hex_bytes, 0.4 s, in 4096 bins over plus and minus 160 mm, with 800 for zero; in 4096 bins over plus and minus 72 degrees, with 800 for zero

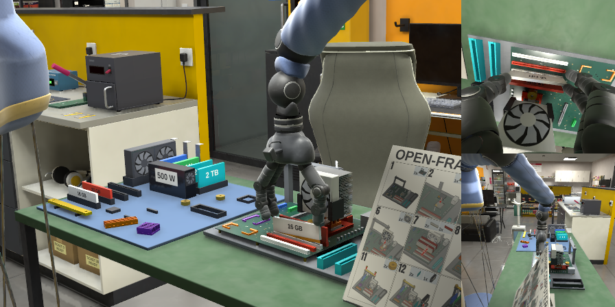R 113 485 1445, 3 100 -5, -75 5 66, 104, tips 0 -64 177, 15 62 179, -15 63 178. Base. Camera 577, -1 24 97, 100 4 0

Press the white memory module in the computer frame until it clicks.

8077E88727B67F77FF4EF8007F37FD800800800800800800800800800
